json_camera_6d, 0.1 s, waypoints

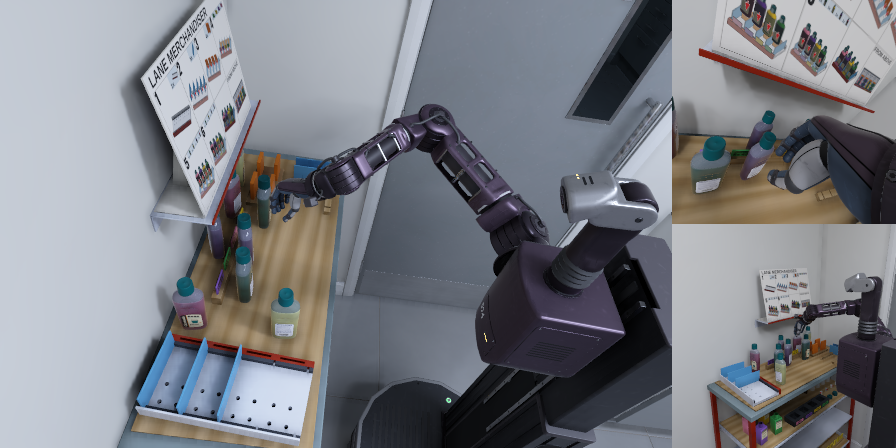R -127 -25 964, -36 72 59, -74 -61 29, 19, tips 13 24 105, 18 55 105, 3 55 105, -11 56 102, -23 57 92. Base. Camera 954, 12 -67 -73
{"arm": {"position": [-0.127, -0.025, 0.964], "rotation": [-0.566, 0.331, -0.755, -0.740, -0.609, 0.287], "gripper": 0.019, "thumb": [0.013, 0.024, 0.105], "index": [0.018, 0.055, 0.105], "middle": [0.003, 0.055, 0.105], "ring": [-0.011, 0.056, 0.102], "little": [-0.023, 0.057, 0.092]}, "base": [0.000, 0.000, 0.000]}

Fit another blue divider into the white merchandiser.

{"arm": {"position": [-0.122, -0.043, 0.984], "rotation": [-0.618, 0.297, -0.728, -0.690, -0.649, 0.321], "gripper": 0.019, "thumb": [0.013, 0.024, 0.105], "index": [0.018, 0.055, 0.105], "middle": [0.003, 0.055, 0.105], "ring": [-0.011, 0.057, 0.102], "little": [-0.023, 0.058, 0.092]}, "base": [0.000, -0.001, 0.000]}
